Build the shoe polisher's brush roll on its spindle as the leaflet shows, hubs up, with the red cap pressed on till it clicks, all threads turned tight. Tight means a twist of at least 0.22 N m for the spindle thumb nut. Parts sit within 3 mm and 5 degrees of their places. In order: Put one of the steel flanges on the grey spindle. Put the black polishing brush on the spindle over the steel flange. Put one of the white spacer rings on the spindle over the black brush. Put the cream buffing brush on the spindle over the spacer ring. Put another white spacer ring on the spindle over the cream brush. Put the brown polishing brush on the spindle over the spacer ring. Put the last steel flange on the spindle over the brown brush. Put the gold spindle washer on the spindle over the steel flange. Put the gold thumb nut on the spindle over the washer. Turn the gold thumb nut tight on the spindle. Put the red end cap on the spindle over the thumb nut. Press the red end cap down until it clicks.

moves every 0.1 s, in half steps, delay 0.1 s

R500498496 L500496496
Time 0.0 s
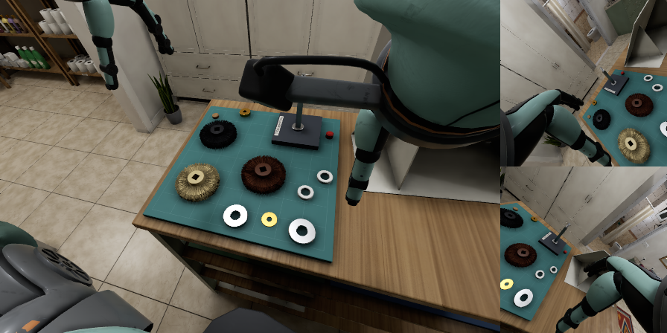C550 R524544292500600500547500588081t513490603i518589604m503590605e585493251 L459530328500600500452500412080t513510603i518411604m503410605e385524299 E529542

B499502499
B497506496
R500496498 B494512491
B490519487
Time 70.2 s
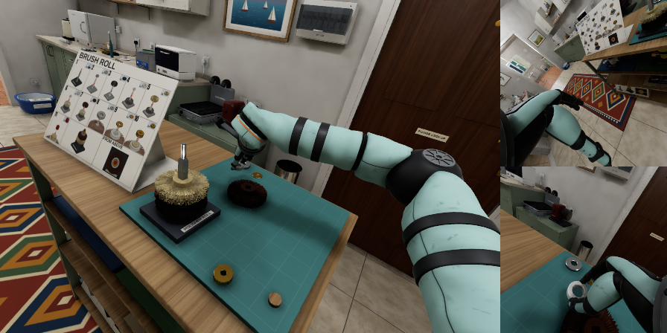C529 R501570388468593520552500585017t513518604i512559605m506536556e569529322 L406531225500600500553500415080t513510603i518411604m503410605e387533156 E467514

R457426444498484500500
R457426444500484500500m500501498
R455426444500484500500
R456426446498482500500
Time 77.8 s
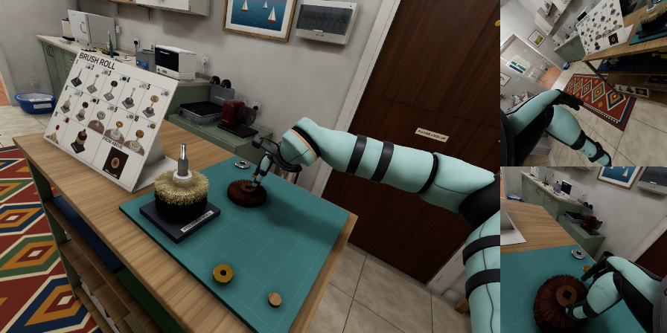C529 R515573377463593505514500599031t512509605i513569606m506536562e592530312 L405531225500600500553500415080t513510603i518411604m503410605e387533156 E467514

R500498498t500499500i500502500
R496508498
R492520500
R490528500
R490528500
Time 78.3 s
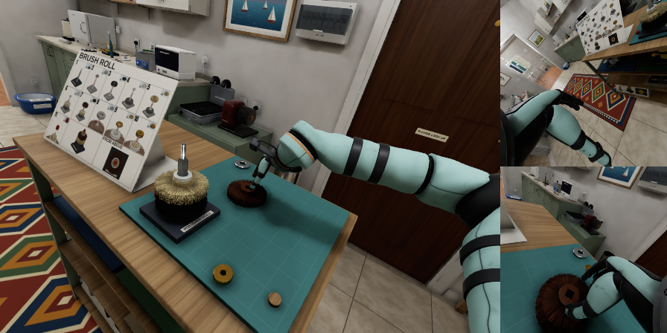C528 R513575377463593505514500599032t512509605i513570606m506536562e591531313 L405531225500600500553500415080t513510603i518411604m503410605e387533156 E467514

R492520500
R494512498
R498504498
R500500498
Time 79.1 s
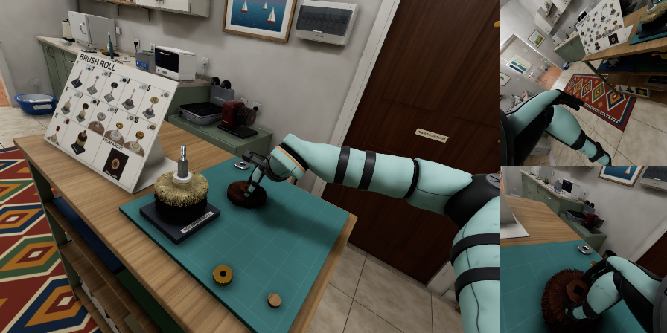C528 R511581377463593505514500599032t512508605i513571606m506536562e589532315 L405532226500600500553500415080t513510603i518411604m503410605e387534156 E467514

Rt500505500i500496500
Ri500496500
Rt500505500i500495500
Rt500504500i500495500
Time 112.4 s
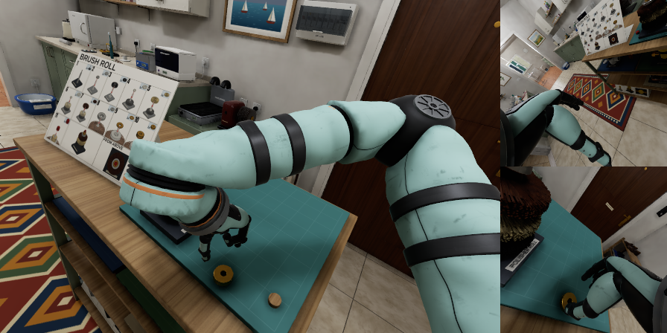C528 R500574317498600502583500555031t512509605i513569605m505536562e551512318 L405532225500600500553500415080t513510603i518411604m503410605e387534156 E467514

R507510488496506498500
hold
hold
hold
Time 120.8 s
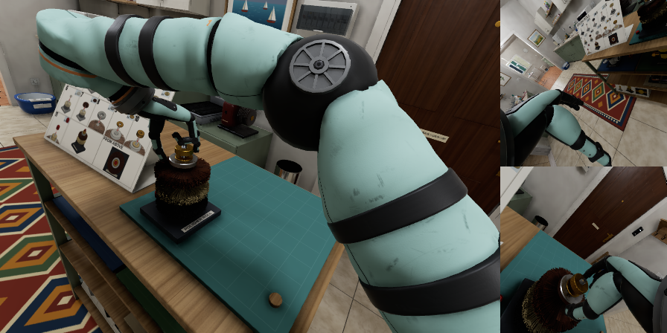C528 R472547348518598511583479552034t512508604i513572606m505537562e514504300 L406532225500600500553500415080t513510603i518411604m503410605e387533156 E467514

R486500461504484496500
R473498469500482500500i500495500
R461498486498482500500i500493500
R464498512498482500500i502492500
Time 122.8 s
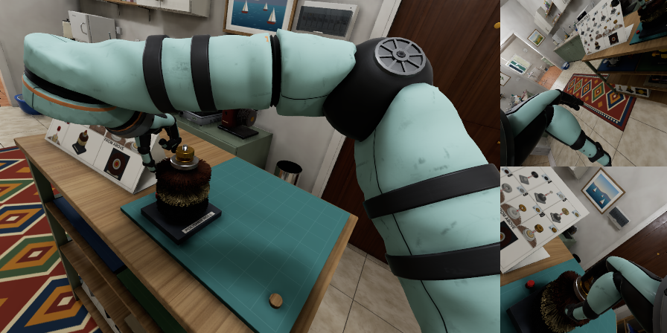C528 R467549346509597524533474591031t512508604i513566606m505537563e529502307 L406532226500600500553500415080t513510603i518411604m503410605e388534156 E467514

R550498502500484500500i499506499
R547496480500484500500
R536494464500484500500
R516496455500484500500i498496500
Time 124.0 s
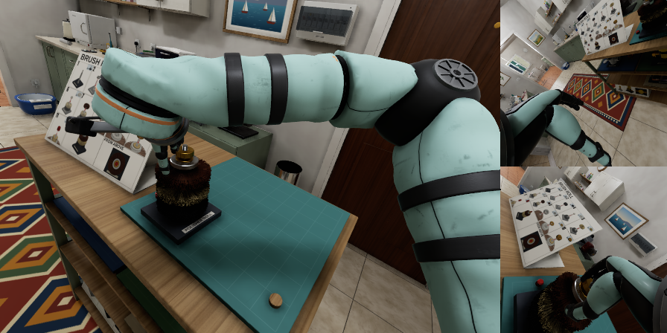C528 R470549345499597526495474596031t512508604i514566606m505537563e546503312 L405532226500600500553500415080t513510603i518411604m503410605e388534156 E467514

R552498506500484502500i498505500
R549496484500484500500
R537496468500484500500
R514496459500484500500i499494500
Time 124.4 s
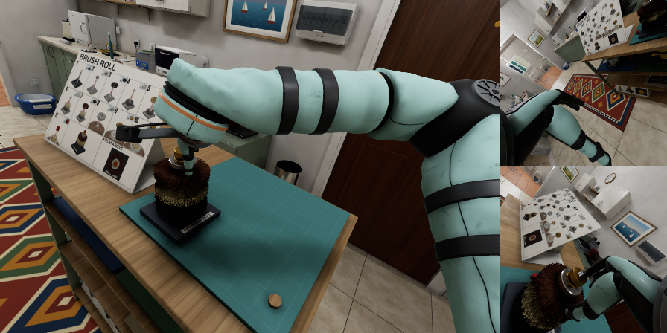C528 R479549345495597526483474595036t512508604i512576605m505537563e559506313 L405532225500600500553500415080t513510603i518411604m503410605e387534155 E467514

R492496458500484500500i500493500
R471496471498482500500i501492500
R458498492498480500500i502495500
R463500518500482498500i502500500
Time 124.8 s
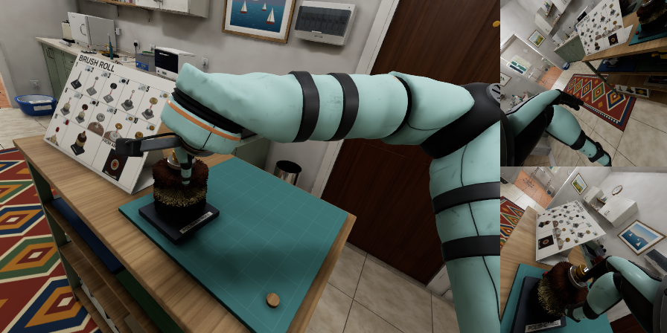C528 R476549339492597525471474592031t512508604i511567605m505537563e562506314 L405532226500600500553500415080t513510603i518411604m503410605e386534156 E467514

R480500535500482500500i501502500
R506498542500482502500i501506500
R528496539500484502500i500505500
R543496526500484502500i499505500
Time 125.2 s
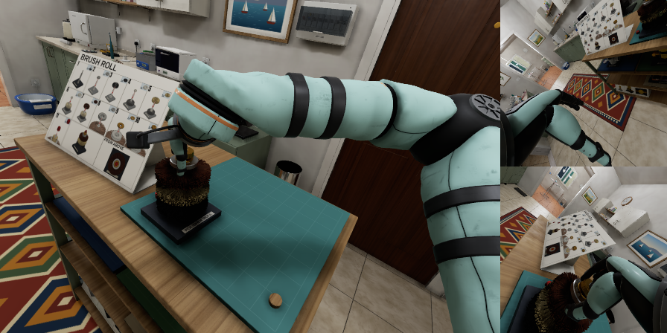C528 R473549346489597523458474587031t512508604i514567605m505537563e563510315 L405532226500600500553500415080t513510603i518411604m503410605e387534156 E467514

R550496510500484500500i498502500
R546496488500490500500
R533496469i499496500
R510496458i500494500
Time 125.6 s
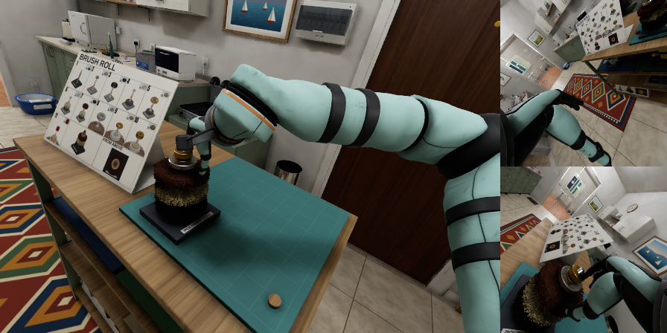C528 R481549346487597522450474583035t512508604i512575605m505537563e573513314 L405532225500600500553500415080t513510603i518411604m503410605e387534155 E467514

R486498457i501493501
R465498470i502494501
R451500488i503496501
R457500514
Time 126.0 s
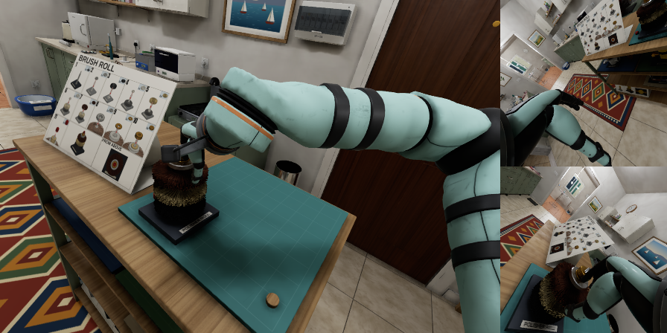C528 R478549340487597522451474583031t512508604i512565605m505537563e571512315 L405532226500600500553500415080t513510603i518411604m503410605e386534156 E467514

R473500531i501503500
R500498540i500506500
R520496537i500505500
R525496531i499505500
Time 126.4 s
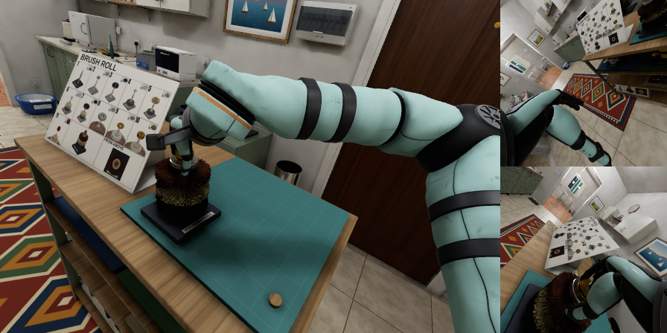C528 R474549346487597522450475583032t512508604i515568606m505537563e567512316 L405532226500600500553500415080t513510603i518411604m503410605e387534156 E467514

R523496523i498502500
R514498509
Ri499499500
hold
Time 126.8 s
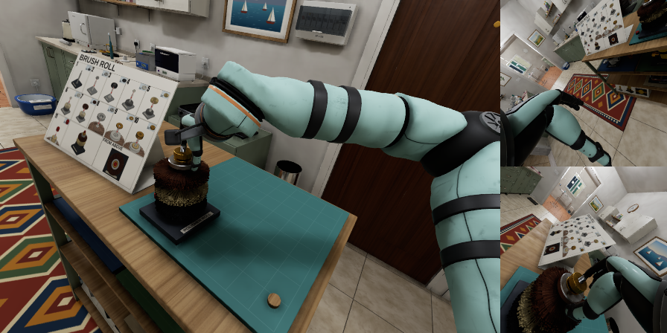C528 R476549350487597522450474583034t512508604i513572606m505537563e569514316 L405532226500600500553500415080t513510603i518411604m503410605e387534156 E467514

hold
R502496500
hold
R508496496
R516498489
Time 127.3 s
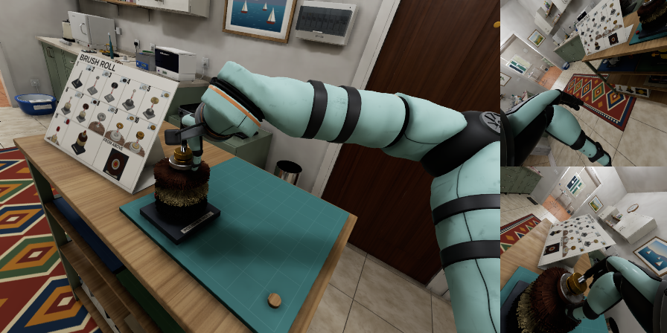C528 R476549350487597522450474583033t512508604i512571606m505537563e569514316 L405532226500600500553500415080t513510603i518411604m503410605e387534156 E467514

R523498481
R531498473
R524496463
R506496454i501495500
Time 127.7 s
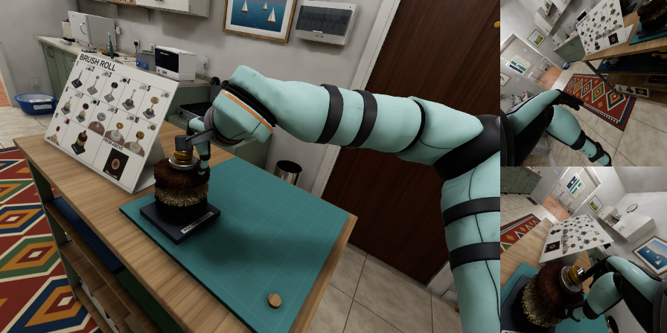C528 R481549347487597522451474583035t512508604i512574605m505537563e574514315 L405532226500600500553500415080t513510603i518411604m503410605e387534155 E467514

R482496457i502494500
R461496472i503495500
R452498496i503499500
R461498522i501501500
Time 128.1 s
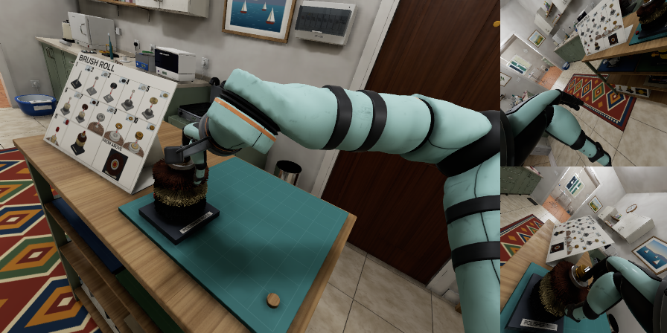C528 R478549340487597522451474583032t512508604i513568605m505537563e571512315 L405532226500600500553500415080t513510603i518411604m503410605e386534156 E467514

R482498537i500505500
R506498540i499505500
R527498533i498506500
R543496520i498505500
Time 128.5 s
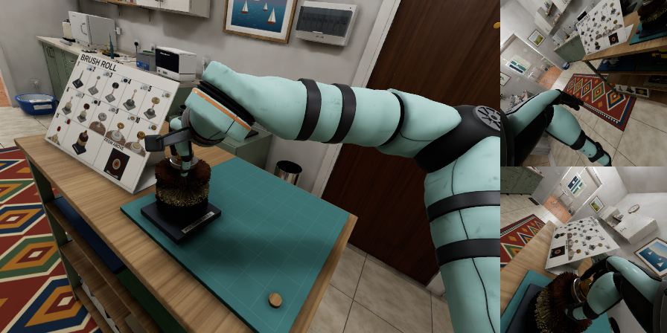C528 R473549346487597522450475583032t512508604i515568605m505537563e567513317 L405532226500600500553500415080t513510603i518411604m503410605e387534156 E467514

R548496500i497500500
R543496478i498497500
R522496461i499495500
R498496454i500494500
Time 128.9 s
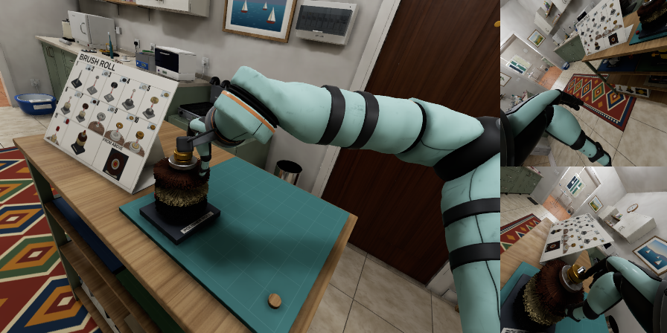C528 R482550347487597522451474583035t512508604i511575605m505537563e574514314 L405532226500600500553500415080t513510603i518411604m503410605e387534155 E467514

R476498463i501496500
R457498480i502496501
R454498502i502500501
R465498526i502503501
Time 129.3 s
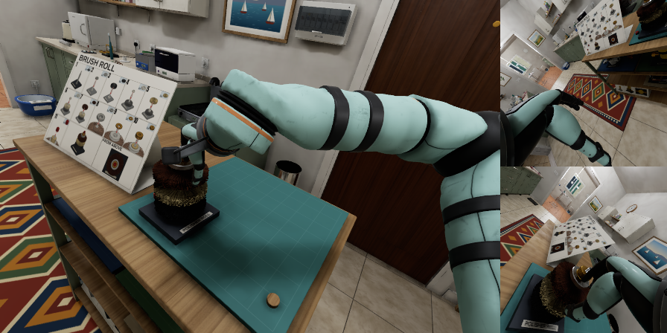C528 R478549340487597522451474583031t512508604i511566605m505537563e570513315 L405532226500600500553500415080t513510603i518411604m503410605e386534156 E467514

R480498535i501506500
R491498532i500508500
R503496532494500498500i499508500
R513490533482500491500i499502500
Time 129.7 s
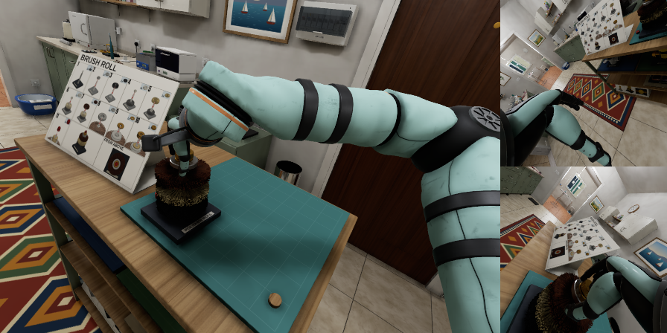C528 R472550345487597522450475583032t512508604i514569606m505537563e565513317 L405532226500600500553500415080t513510603i518411604m503410605e387534156 E467514

R515488527473500485500
R505490518471500485500i499498499
R498490508477500489500
R500494502490500494500i500499500
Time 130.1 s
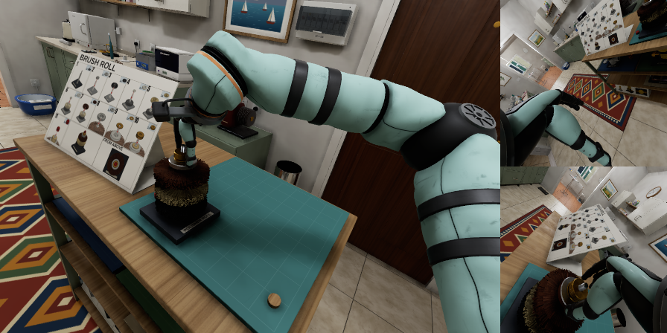C528 R474548351497600505449495586033t512508604i513571605m505537563e561512317 L405532226500600500553500415080t513510603i518411604m503410605e387534156 E467514

R502496498
hold
hold
Rt500506500i500494500
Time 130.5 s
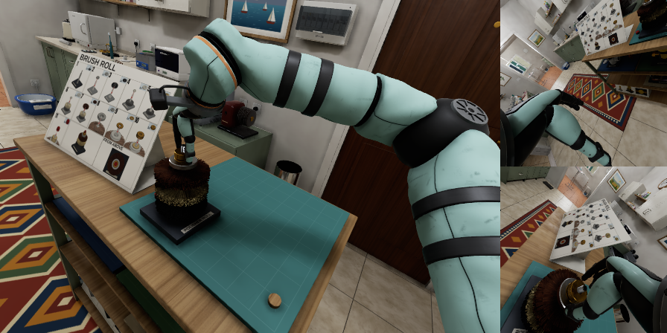C528 R474548351500600500449500586033t512508604i512570605m505537563e559512317 L405532226500600500553500415080t513510603i518411604m503410605e387534156 E467514

R502498500t500512500i500489500
Rt500512500i500488500
Rt500501500i500498500
Rt501507499i501492498m500500499
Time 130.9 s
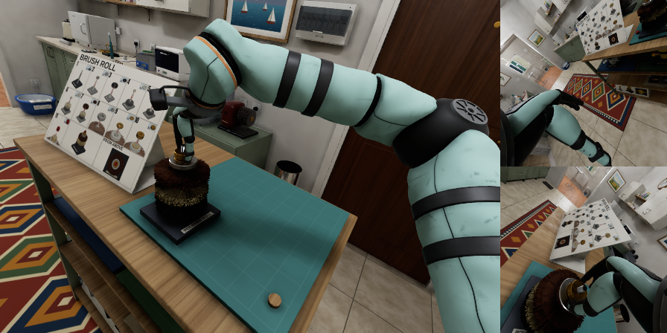C528 R474548351500600500449500586020t512517604i512561606m505537563e559512317 L405532226500600500553500415080t513510603i518411604m503410605e387534156 E467514

Rt502516496i503484495m500500497
Rt502521494i503479493
Ri502481494m500500497
R502496498500508500500t502521494i502480494m500500497
R502496500500524500500
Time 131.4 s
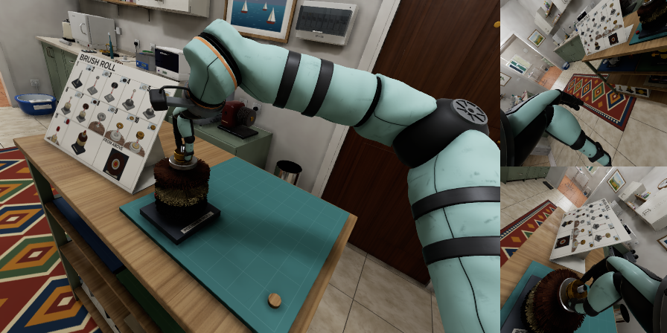C528 R474548351500600500449500586017t512518604i513559605m506537560e559512317 L405532226500600500553500415080t513510603i518411604m503410605e387534156 E467514

R504496500500534500500m500500497
R502496498500536500500t503521494
R502498498500536500500
R502496498502536500500t505521494m500500498
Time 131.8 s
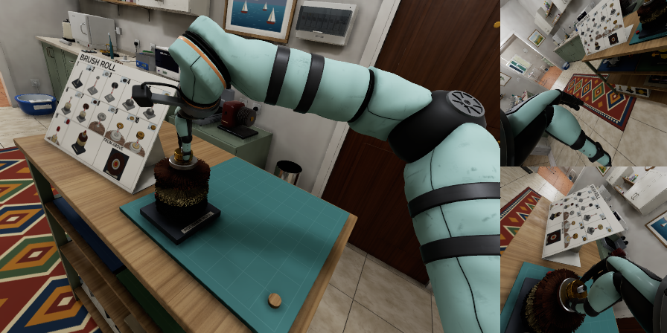C528 R474548351500600500469500595017t511518604i514559605m506537556e556509316 L405532226500600500553500415080t513510603i518411604m503410605e387534156 E467514

R504496500500536500500
R504496500500536500500
R504496498500530500500m500501498
R502498498500520500500t504519495i501482495
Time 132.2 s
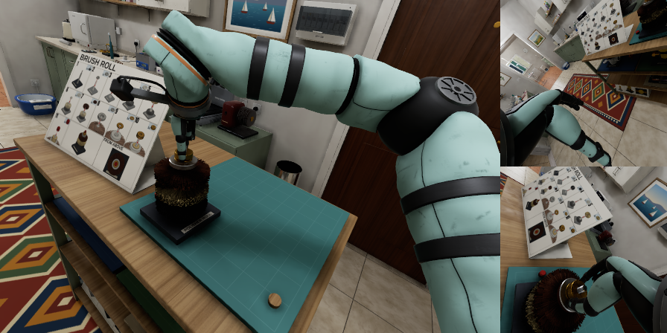C528 R474548351500600500495500600017t512518604i514558605m506537554e550507315 L405532226500600500553500415080t513510603i518411604m503410605e387534156 E467514

R502496498500514500500t505521494i502480494
R502496498500512500500
R502498498502512500500
R504496498502512500500t506521494
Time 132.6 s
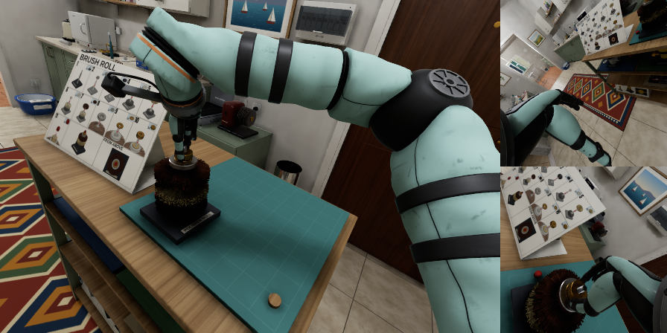C528 R474548351500600500508500600017t511519604i514558605m506538553e547505314 L405532226500600500553500415080t513510603i518411604m503410605e387534156 E467514

R502496498500518500500
R502498498498528500500
R502498498500534500500
R502496498500536500500
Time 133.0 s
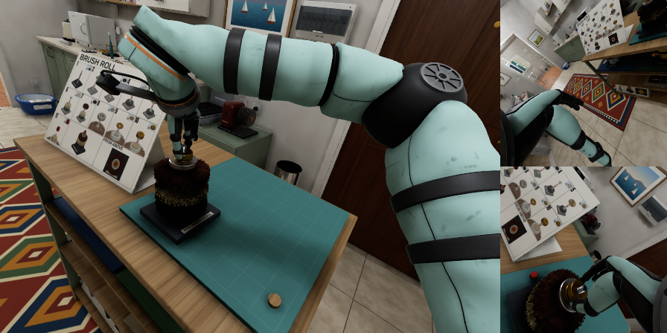C528 R474548351500600500522500597016t511519604i514558605m506538553e543504313 L405532226500600500553500415080t513510603i518411604m503410605e387534156 E467514

R504496498500536500500t508521494
R504498498500536500500
R502498498500536500500
R502496498500536500500
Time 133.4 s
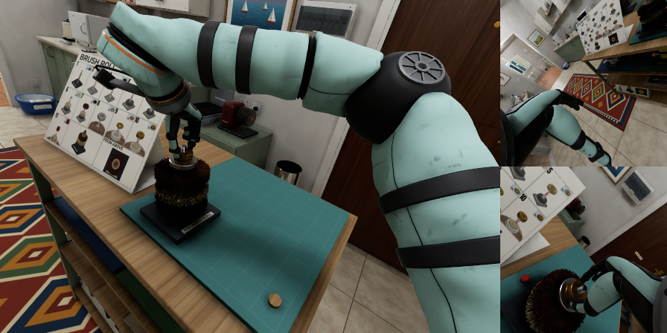C528 R474548351500600500548500588016t511519604i515557605m506538553e536503310 L405532226500600500553500415080t513510603i518411604m503410605e387534156 E467514

R502496498500536500500
R502498498500536500500
R504498498500536500500t509521494
R504496498500538500500
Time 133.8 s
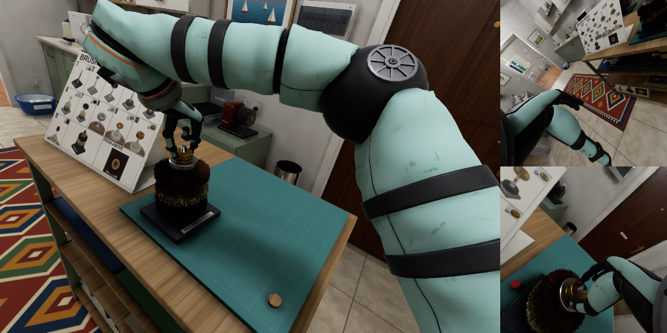C528 R474548351500600500569500572016t510520604i515558605m506538553e528503308 L405532226500600500553500415080t513510603i518411604m503410605e387534156 E467514

R504498498500538500500
R504498498500536500500
R504498498500536500500t510521494
R502498498500536500500
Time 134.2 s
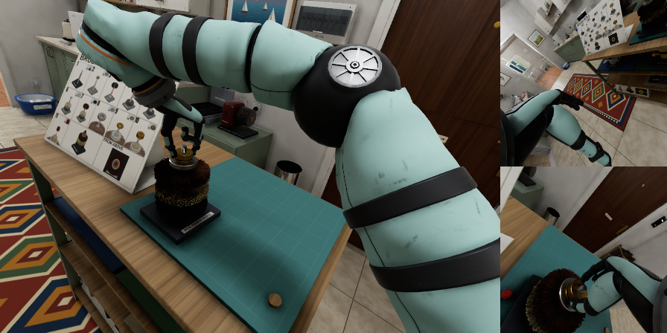C528 R474548351500600500586500550015t510520604i515557605m506538553e521504305 L405532226500600500553500415080t513510603i518411604m503410605e387534156 E467514

R502498498500528500500t511521493i500481493
R504498498502514500500
Rt512520493
R504496498500502500500
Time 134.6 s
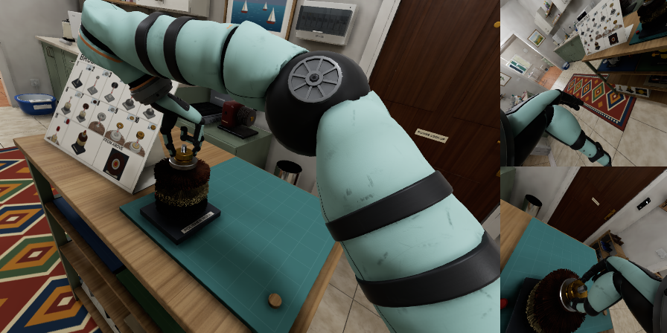C528 R474548351500600500594500533016t510520604i513558605m506538553e515506303 L405532226500600500553500415080t513510603i518411604m503410605e387534156 E467514

hold
Ri502482494
Rt506511498i501491498
Rt499500500i500499500
Rt500499500i500501500
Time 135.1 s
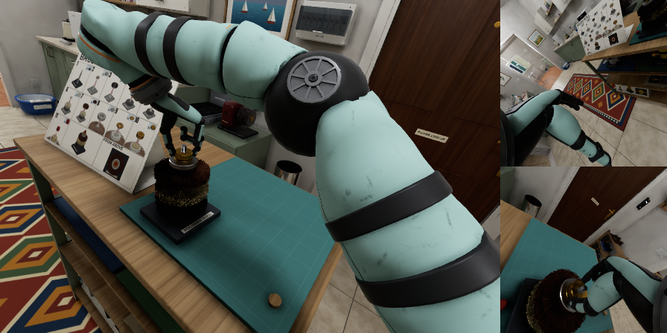C528 R474548351500600500594500533016t511520604i513558605m506538553e515506303 L405532226500600500553500415080t513510603i518411604m503410605e387534156 E467514

R504498496t500498500i500501500
Rt501498500i500501500
Rt500497500i500502500
Rt500497500i500503500
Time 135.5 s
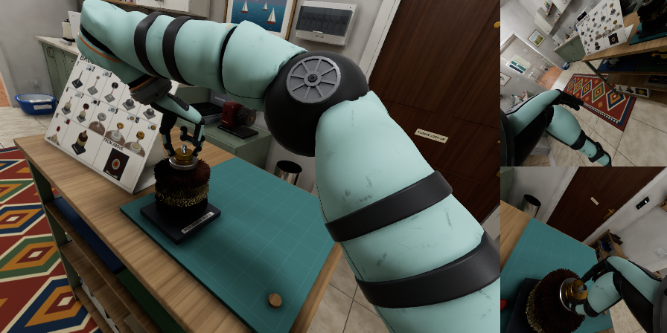C528 R474548351500600500595500532021t511516604i513561605m506538553e515506303 L405532226500600500553500415080t513510603i518411604m503410605e387534156 E467514

Ri500503500
Rt501498500m500499502
Rm500500505
Rm500500505
Rt501500501m500500505
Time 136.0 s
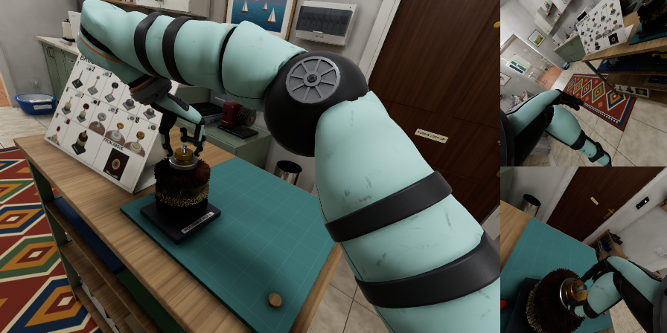C528 R474548351500600500595500532024t511514604i513564605m506537556e515506303 L405532226500600500553500415080t513510603i518411604m503410605e387534156 E467514

Rm500500504
Rm500499504
hold
hold
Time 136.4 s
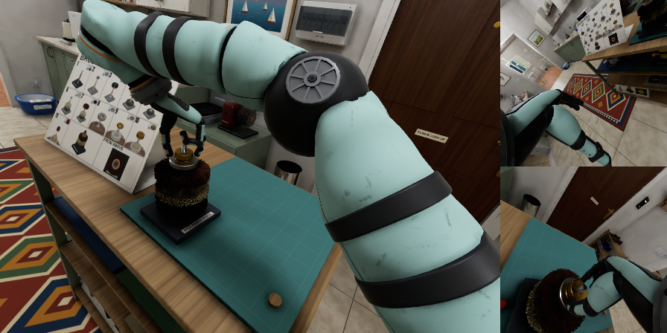C528 R474548351500600500595500532024t512514605i513564605m506537562e515506303 L405532226500600500553500415080t513510603i518411604m503410605e387534156 E467514

hold
hold
R506498498
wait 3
R504484498
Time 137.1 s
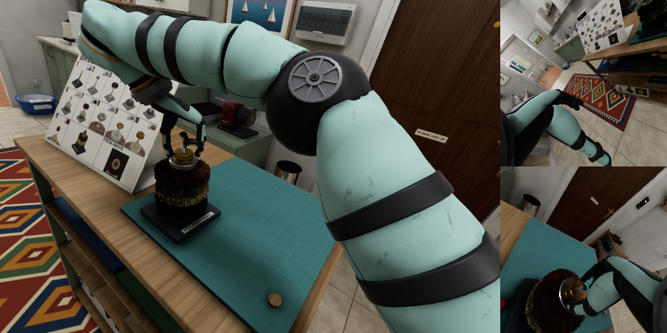C528 R474548351500600500595500532024t512514605i513564605m506536562e515506303 L405532226500600500553500415080t513510603i518411604m503410605e387534156 E467514

R504472498500496500500
R504470496500486500500
R504472494500478500500
R505460486500476500500
